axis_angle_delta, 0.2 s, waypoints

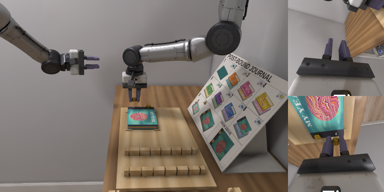R 203 53 81, 1 0 -100, -4 100 0, 19. L 282 211 205, 26 -96 -6, -9 4 -99, 21. Base. Camera -688 86 452, 92 -8 -38, -7 -100 3

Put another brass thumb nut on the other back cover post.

right position: 0.1 0.0 0.0; rotation: 0.00 0.03 1.00 26.0; gripper: 0.0
left position: 0.0 0.0 0.0
base: 0.0 0.0 0.0
